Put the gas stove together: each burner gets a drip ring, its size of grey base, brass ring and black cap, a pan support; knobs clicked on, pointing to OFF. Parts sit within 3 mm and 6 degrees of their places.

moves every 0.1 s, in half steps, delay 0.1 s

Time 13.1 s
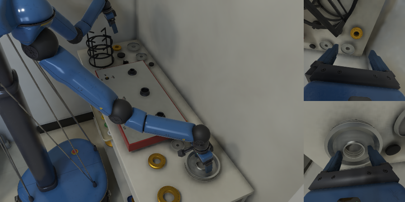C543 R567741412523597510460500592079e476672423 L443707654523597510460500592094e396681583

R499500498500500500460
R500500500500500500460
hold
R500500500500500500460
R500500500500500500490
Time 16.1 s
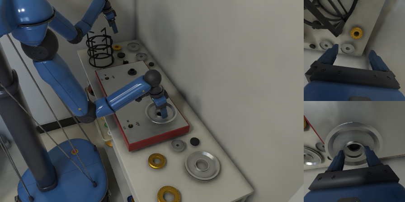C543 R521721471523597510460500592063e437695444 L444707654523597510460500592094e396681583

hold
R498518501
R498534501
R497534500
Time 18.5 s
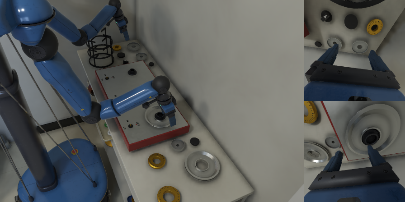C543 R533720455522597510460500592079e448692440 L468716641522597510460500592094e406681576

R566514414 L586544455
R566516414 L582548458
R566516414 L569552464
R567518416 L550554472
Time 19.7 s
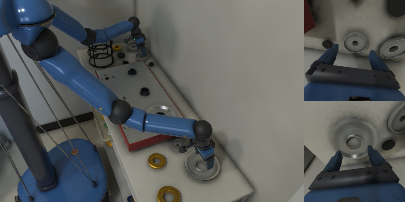C543 R567735412522597510460500592079e476672423 L492735628523597510460500592094e417677573

hold
hold
hold
L500520500
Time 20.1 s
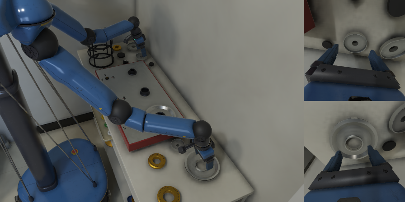C543 R567735412522597510460500592079e476673423 L492735628523597510460500592094e417677573

L501540502
L500544503
L500534503
R500500500 L500518500
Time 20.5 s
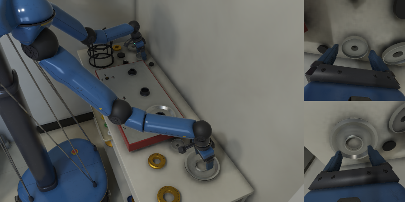C543 R567735412522597510460500592079e476673423 L492743629522597510460500592094e417676573

hold
L499500498
L499500498500500500460
L500500500500500500460
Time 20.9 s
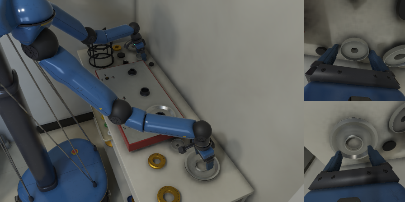C543 R567735412522597510460500592079e476672423 L492745629523597510460500592094e417676573

L500500500500500500460
hold
L499498498500500500460
L499498498500500500490
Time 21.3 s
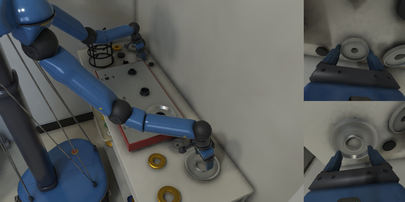C543 R567735412522597510460500592079e476672423 L492745629523597510460500592079e417676573

L500494500500500500490
L502472493500500500490
L504446480
L506430458
L510422436
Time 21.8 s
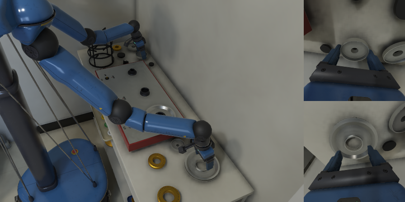C543 R567735412522597510460500592079e476672423 L493739627523597510460500592079e417678572

L514426422
L515438413
L517460403
L519480396
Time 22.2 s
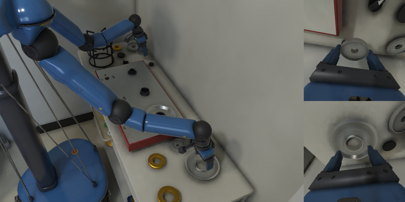C543 R567735412522597510460500592079e476672423 L496723610523597510460499592079e416682563

L521490392
L519492391
L518492392
L519492394
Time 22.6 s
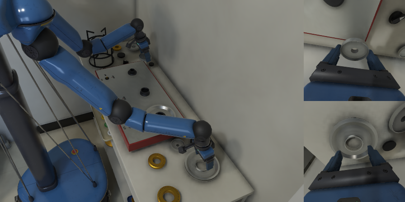C543 R567735412522597510460500592079e476672423 L500720587522597510460499592079e415685553

L519492394499500498500
L519492394
L519492394
L521492392
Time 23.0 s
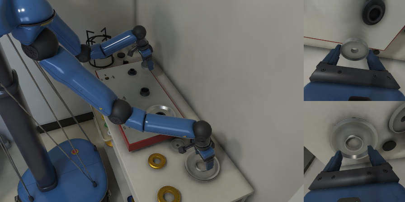C543 R567735412522597510460500592079e476672423 L505718560523597510460500592079e417686541

L519492394
L519492394
L519492394
L519492394
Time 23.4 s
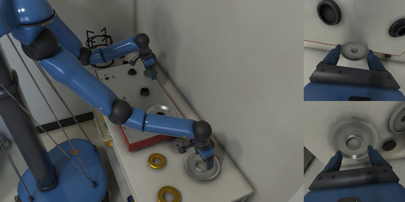C543 R567735412522597510460500592079e476672423 L508716539523597510460500592079e419685535

L518494392
L519492394
L519492394
L519492391
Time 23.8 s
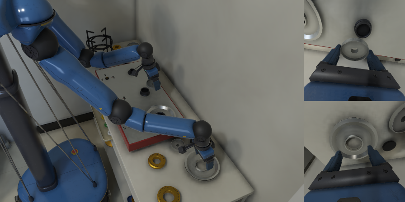C543 R567735412522597510460500592079e476672423 L513715515523597510460500592079e424681525

L519492394
L519494394
L519494394
L517498398
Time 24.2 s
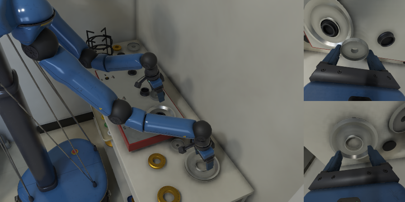C543 R567735412522597510460500592079e476672423 L517714491523597510460500592079e430673513

L513514417
L510528441
L506526471
L502516490
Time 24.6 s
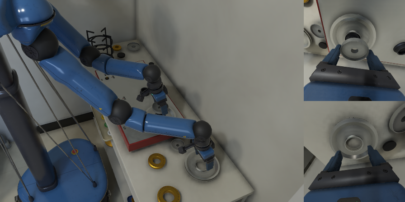C543 R567735412522597510460500592079e476673423 L520717473523597511460499592079e435662503

hold
hold
hold
hold
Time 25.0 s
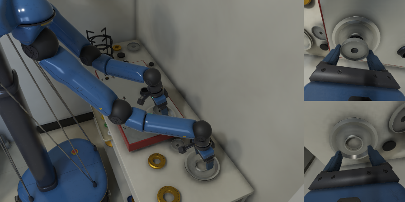C543 R567735412522597510460500592079e476672423 L521719472523597510460500592079e436661502

R498518501 L500508503
R498536501 L500516503
R498538501 L498522501
R500530500 L500522500
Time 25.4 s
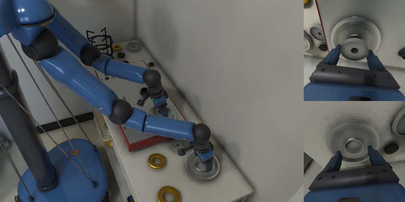C543 R567741412522597510460500592079e476672423 L521722472523597510460500592079e436662502

R500518500 L500518500
L500510500
hold
hold
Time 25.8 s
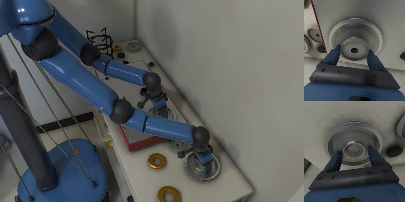C543 R567744412522597510460500592079e477671423 L521725472523597510460500592079e436661502

hold
hold
R500500500502500499460 L498502501500500500511
R500500500502500499460
R500500500500500500460
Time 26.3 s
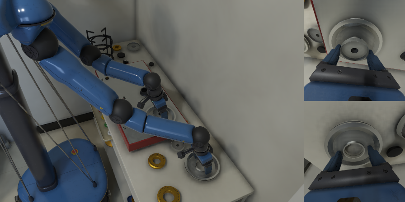C543 R567744412523597510460500592079e477671423 L521725472523597510460500592079e436661502

hold
R498500501500500500460
R498500501500500500460 L502498499
R500500500500500500490
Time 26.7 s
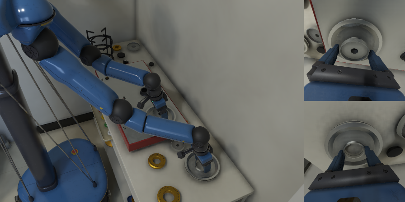C543 R567744412523597510460500592063e477672423 L520725472523597510460500592090e436661502

R500500500500500500490 L500498500
R495484504500500500490 L498486501
R492460512 L500462503
R481440530 L494454521500500500460
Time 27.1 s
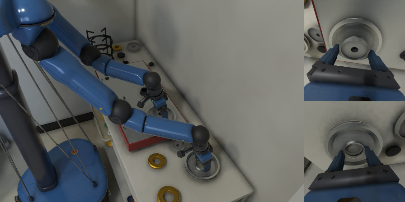C543 R566741413523597510460500592063e476672423 L521723472523597510460500592090e436662502

R465432554 L486468551500500500460
R452436573 L481486579500500500460
R449442581 L478494601
R448448584 L477500607501500502460
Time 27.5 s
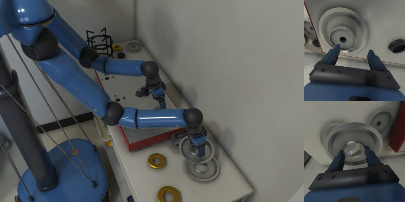C543 R558727425523597510460500592063e467680429 L518717485523597510460500592078e432669508

R447452585 L477504607501500502460
R447456585 L477506607500500500464
R445460587 L475506609
R442468589 L475508609
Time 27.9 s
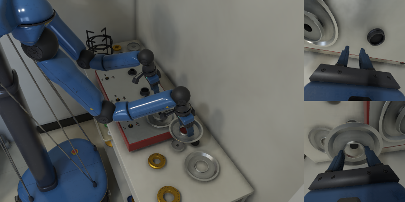C543 R547717444523597510460500592063e459687436 L513717509523597509461500592026e425679521

R441480594 L477508607
R442492595 L477508607
R444498594 L477508607
R441500594 L477508607
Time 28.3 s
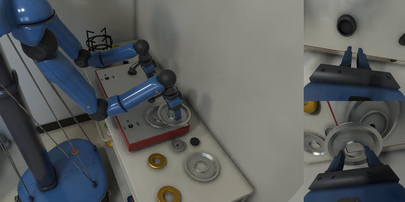C543 R534713464523597510460500592063e451690443 L507719533523597509461501592020e418685531

R441500594 L475508606
R441500594 L475508606
R442500592 L477508607
R442500592 L477508607
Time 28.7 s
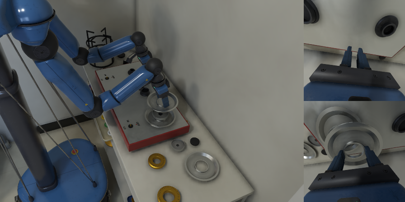C543 R521713485523597510460500592063e444693449 L502721557523597509461501592020e413688540

R442500592 L477508607
R441502594 L477508607
R441504591 L478506606
R449514581 L477506607
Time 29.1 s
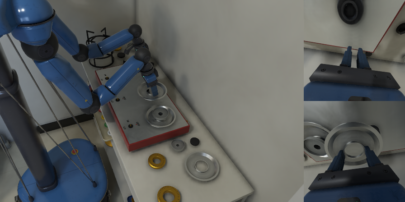C543 R508714506523597510460500592063e439693456 L497723581523597509461501592020e411688549

R463530561 L477506607
R476532537 L475508606
R489522515 L475508606
R498510504 L478506606
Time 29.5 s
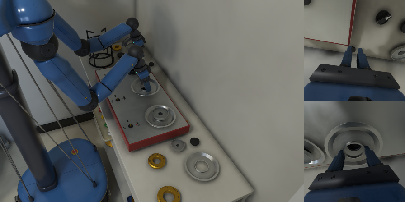C543 R501720518523597510460500592063e436693459 L492725605523597509461501592020e411686558

R500504500 L478506606
L475506606
L475506606
L477508607
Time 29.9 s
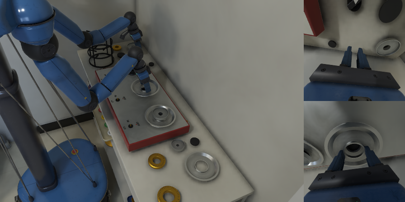C543 R501721518523597510460500592063e435693459 L487727629523597509461501592020e413681570

L475508606
L481516585
L489530552
L494534524
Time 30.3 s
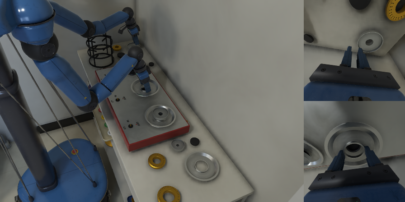C543 R501721518523597510460500592063e435693459 L482730649523597509460501592020e415671584

L498522507
L500510500
hold
hold
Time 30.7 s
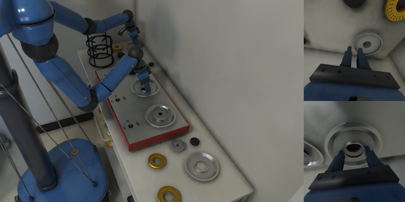C543 R501721518523597510460500592063e435693459 L482735651523597510460500592020e415668586

hold
R499516498 L500516497501500502500
R499534498 L500534497
R499536498 L502534499
R499526498 L500526500
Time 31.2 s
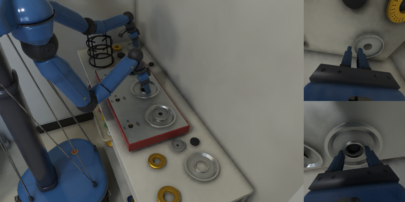C543 R501725518523597510460500592063e434694458 L482740651522597510460499592020e416667587

R500516500 L499516498
R500506500
R500502500
hold
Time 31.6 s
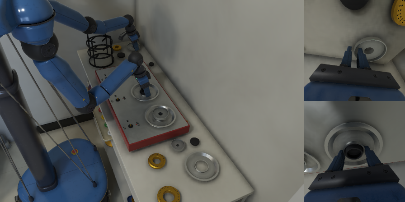C543 R501729518523597510460500592063e433694457 L482742651523597510460500592020e417667587

hold
R500500500500500500512 L501500502500500500480
hold
hold
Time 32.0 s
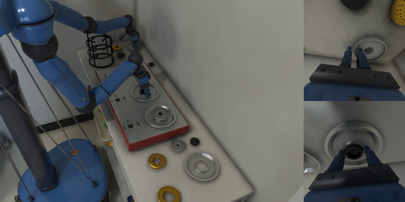C543 R501729518523597510460500592063e433694457 L482742651523597510460499592020e417667587

hold
hold
hold
R499496498 L499496496
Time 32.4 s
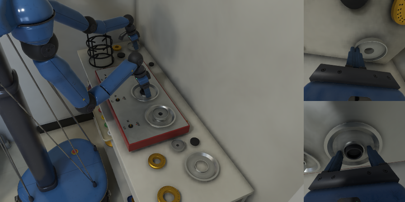C543 R501729518523597510460500592075e433694457 L482742651523597510460499592003e417667587

R499476498 L501478486
R502454493500500500467 L505458472
R505454469 L508450442
R510466441 L513454414
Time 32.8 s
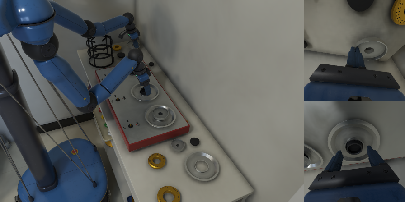C543 R501722516523597510460500592075e434694458 L483736646523597510460499592002e415671584

R515478416 L516460402
R517486401 L517462401
R518490395 L517464401
R517490398 L517466401
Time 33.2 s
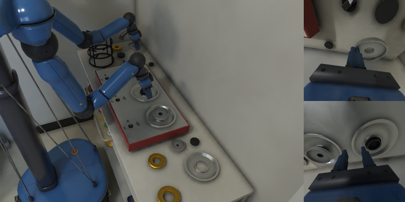C543 R504718497523597510460499592042e433696451 L486727625523597511460499592002e412681570

R517494398 L516468402
R519498396 L516468402
R518502395 L517472398
R518504395 L517476398
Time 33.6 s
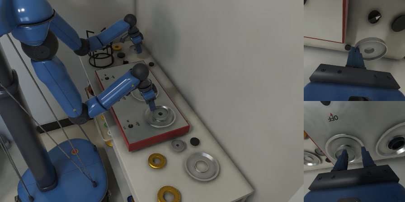C543 R508717474523597511460499592042e429697443 L490720603523597511460499592002e410686560

R519506396 L517478398
R520508398 L517480398
R517512398 L517484398
R517514398 L517486398
